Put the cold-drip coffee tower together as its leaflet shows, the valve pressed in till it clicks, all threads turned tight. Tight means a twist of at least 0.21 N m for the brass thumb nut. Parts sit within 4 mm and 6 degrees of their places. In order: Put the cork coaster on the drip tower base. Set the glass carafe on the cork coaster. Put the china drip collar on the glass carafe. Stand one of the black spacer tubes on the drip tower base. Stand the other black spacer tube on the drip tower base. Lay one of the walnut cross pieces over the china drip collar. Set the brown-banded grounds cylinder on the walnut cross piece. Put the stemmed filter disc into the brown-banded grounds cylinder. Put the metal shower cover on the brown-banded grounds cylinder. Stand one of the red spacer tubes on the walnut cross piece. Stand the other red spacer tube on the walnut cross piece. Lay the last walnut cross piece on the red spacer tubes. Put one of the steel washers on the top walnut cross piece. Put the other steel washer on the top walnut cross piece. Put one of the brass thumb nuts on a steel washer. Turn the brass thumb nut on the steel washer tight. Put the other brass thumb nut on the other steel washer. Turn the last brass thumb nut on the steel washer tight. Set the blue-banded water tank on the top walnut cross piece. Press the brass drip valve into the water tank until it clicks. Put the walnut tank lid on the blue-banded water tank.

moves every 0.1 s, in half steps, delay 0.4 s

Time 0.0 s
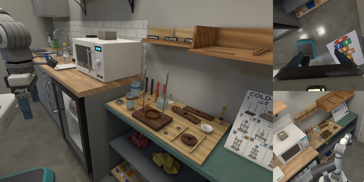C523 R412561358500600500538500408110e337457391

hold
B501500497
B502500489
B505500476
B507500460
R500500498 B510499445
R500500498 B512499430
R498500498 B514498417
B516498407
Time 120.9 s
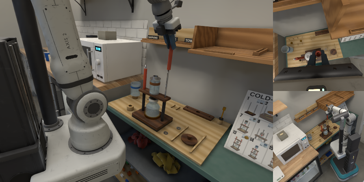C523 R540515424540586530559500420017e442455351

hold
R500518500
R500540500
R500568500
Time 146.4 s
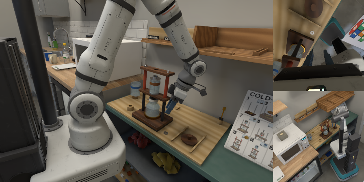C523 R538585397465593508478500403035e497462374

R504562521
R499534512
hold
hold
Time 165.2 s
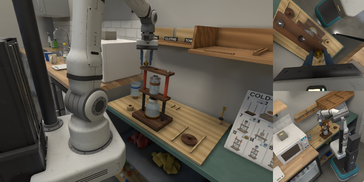C523 R513541451500600500401500486036e465454375

R500500500500386500500
R500500500500386500500
R500500500500386500500
R500500500500386498500
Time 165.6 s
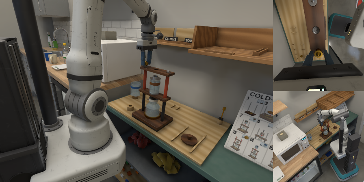C523 R513541451500600500434500425036e465454375

R500500500500386498500
R498498500500386500500
R500498500500386500500
R500500500500384500500
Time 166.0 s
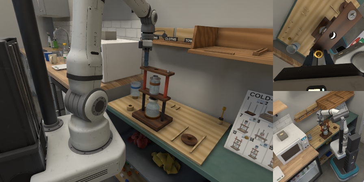C523 R513541451500600501506501400036e465454375

R500500498500384500500
R500500500500386500500
R500500500500386498500
R500500500500386498500
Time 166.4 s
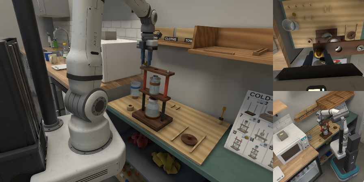C523 R513541451500600501581501442036e465454375

R500500500500386498500
R500500500500386500500
R500500500500386500500
R500498500500386500500
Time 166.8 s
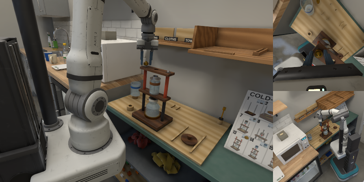C523 R513541451499600501600501508036e465454375

R500498500500386498500
R500500500500384498500
R500500500500384500500
R500500500500386500500
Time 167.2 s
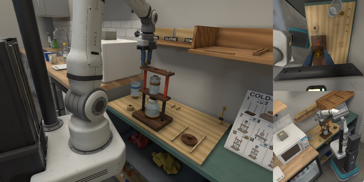C523 R513541451499600501565500576036e465454375

R500500500500394500500
R500500498500430500500
R500498500500470500500
R500500500
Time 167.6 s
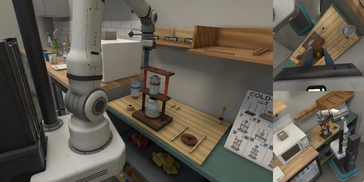C523 R513541451500600500490500600036e465454375

R500500500500500500486
hold
hold
hold
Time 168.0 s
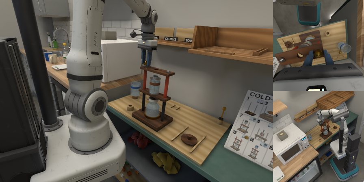C523 R513541451499600500443500582036e466454375

hold
hold
R500500500502508500500
R500500500500544500500
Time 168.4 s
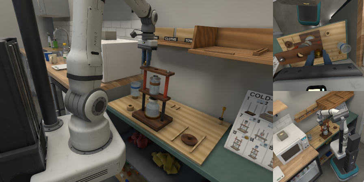C523 R513541451499600500443500582027e466454375

R500500500500584500500
R500500500500608500500
R500500500500614500500
R500500500500616500500
R500500500500616500500
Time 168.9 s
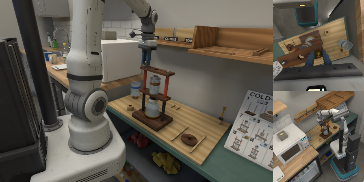C523 R513541451499600500459500591027e466454375

R500500500500614500500
R500500500500614502500
R500500500500614502500
R500500500500614500500
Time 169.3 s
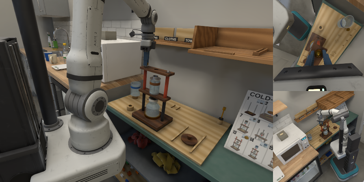C523 R513541451500600500545500589027e465454375

R500500500500614500500
R500500500500616500500
R500500500500616500500
R500500500500614502500
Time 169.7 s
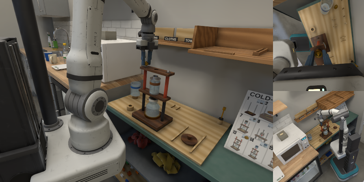C523 R513541451500600501595500531027e465454375

R500500500500614502500
R500500500500614500500
R500500500500614500500
R500500500502614500500
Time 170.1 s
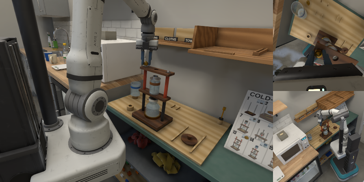C523 R513541451500600501593500462027e465454375

R500500500502616500500
R500500500500616500500
R500500500500614502500
R500500500502614502500
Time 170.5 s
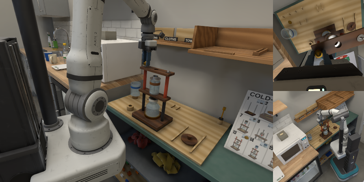C523 R513541451500600500539500408027e465454375

R500500500502614500500
R500500500500616500500
R500500500500614500500
R500500500500614500500
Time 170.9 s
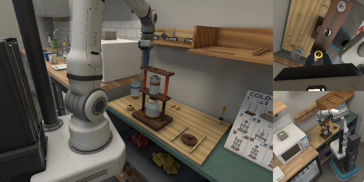C523 R513541451500600500462500408027e465454375

R500500500500614500500
R500500500500608500510
R500500500500572500509
hold
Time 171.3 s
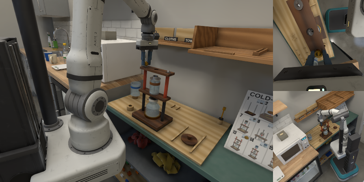C523 R513541451500600500407500463027e465454375

hold
hold
hold
R500500500500456500500
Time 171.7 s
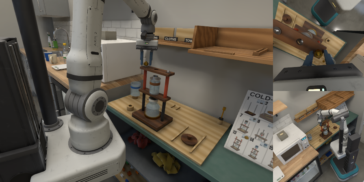C523 R513541451500600500403500523036e465454375

R500500500500412500500
R500498500500388500500
R500498500500386500500
R500500500500386500500
R500500500500386500500
